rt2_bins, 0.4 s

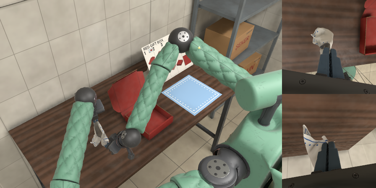R 594 359 151, 65 19 -74, -28 96 1, 2. L 669 363 293, 20 -22 -96, -29 -94 16, 2. Base. Camera -82 777 1214, 53 -51 -68, -70 -72 0

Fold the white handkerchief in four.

0 122 131 142 124 147 122 255 146 133 126 136 145 142 244 128 128 128
